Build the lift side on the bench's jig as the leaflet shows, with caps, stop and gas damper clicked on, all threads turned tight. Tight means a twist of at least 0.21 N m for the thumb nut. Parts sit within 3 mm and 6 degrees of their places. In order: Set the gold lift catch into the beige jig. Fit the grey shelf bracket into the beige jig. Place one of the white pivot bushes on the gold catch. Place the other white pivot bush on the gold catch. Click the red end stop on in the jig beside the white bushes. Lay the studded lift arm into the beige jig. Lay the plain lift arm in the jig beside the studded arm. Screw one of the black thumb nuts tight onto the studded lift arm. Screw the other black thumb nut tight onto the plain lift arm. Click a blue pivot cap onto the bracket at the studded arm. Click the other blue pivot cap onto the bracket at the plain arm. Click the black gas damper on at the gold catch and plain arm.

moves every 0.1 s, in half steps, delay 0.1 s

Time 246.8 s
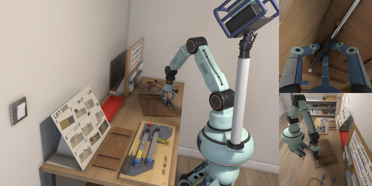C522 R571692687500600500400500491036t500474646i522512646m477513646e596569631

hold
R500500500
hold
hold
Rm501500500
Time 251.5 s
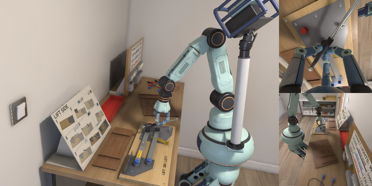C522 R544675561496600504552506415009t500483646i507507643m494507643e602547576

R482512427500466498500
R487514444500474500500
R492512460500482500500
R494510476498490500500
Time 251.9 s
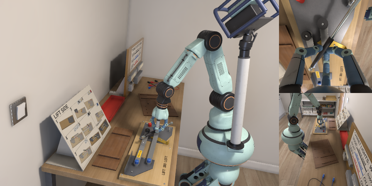C522 R541677548496600505569506428009t500483646i507507643m494507643e596550570

R496508489498496502500
hold
hold
R500500500500500500500
R500500500
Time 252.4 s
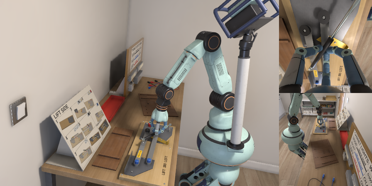C522 R541679544495600504572506431009t500483646i507507643m494507643e594551568

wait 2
R502500500500498502500
R504504501501498506500
R504506501502498509500
R502508498
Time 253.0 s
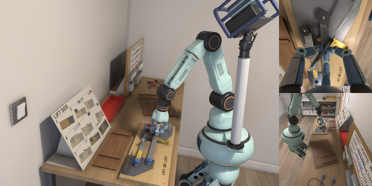C522 R541680544493600504573508432009t500483646i507507643m494507643e594551568

R500510498
R500512500
R500512502
R500510500
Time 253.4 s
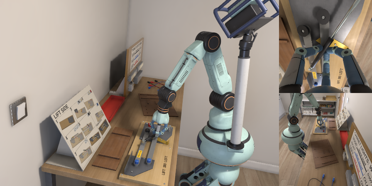C522 R541682544491599505573510432009t500483646i507507643m494507643e594551567

R500510500
R500512500
R500510500
R500498500
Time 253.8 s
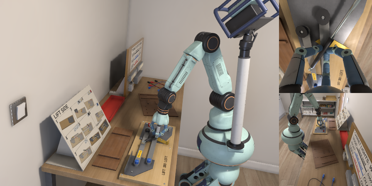C522 R541684544491599505573510432008t500483646i507507642m494507643e592552567

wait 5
Rt500516493i489490492m511490492
Rt500525485i478484481m521484481
R500502500t500529482i475482476m525482476
R500504498i474481476
R500506498m525481476
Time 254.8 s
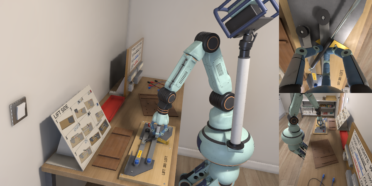C522 R541683545491599505573510432007t500484645i506508642m495508643e592552567

R500510498
R500516498
R500518500
R500522498
R500524498
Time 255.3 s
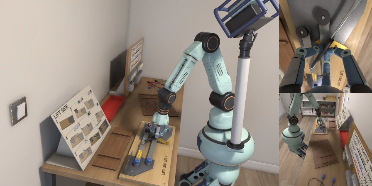C522 R541684545491599505573510432007t500484645i505507642m495507642e592552567

R498500500500500500500
R500498498
hold
R500502498
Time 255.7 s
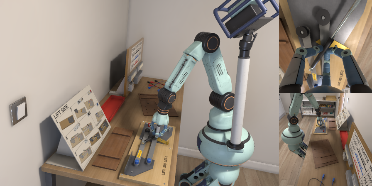C522 R541684545491599505573510432007t500484645i505508643m495508643e592552567

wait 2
R500498498500500498500
R500494498t500527483i476481476
Rt500527484i476481477m524481477
Rt500526484i477482477m523481477
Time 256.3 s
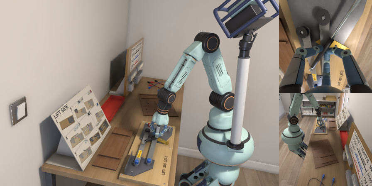C522 R541684545492599505573510432007t500484645i505508643m495508643e592552567

Ri477482478m523482478
Rt500525485
R500500500i478482479m522482479
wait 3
Ri477483479m523483479
Rt500520489i483486485m517486485
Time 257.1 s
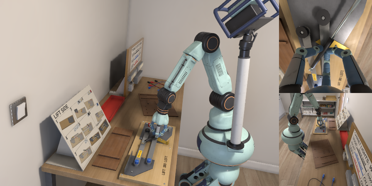C522 R541684545491599505573510432007t500484645i505508643m495508643e592552567

Rt500506497i499495497m501495497
Rt500493501i514504503m486504503
Rt500491502i517505504m483505504
Rt500490502i517505504m483505504
Rt500495501i510503502
Rt500499500i503501501m496501501
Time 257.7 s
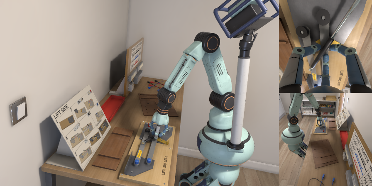C522 R541684545491599505573510432026t500477646i517511646m483511646e592552567

Rm500499500
R500492498m501499500
R502482498i499500500
R502470500m501500500
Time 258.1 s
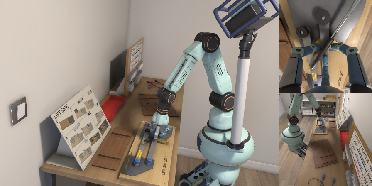C522 R541683545491599505573510432036t500475647i523513647m477512647e593552567

R501458504
R502446513
R506438524
R508430534
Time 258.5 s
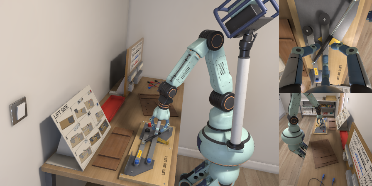C522 R541674546491599505573510432035t500475647i522513647m478512647e599549570

R510426541
R510428545
R508434542
R506448532
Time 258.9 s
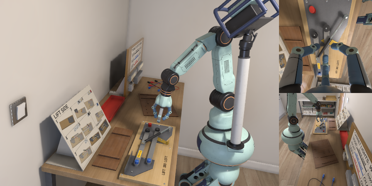C522 R543659554491599505573510432035t500475647i522513647m478512647e613544577

R504466521
R502484511
hold
hold
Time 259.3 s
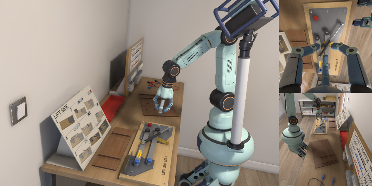C522 R544651559491599505573510432035t500475647i522513647m478512647e619542579

hold
hold
hold
hold
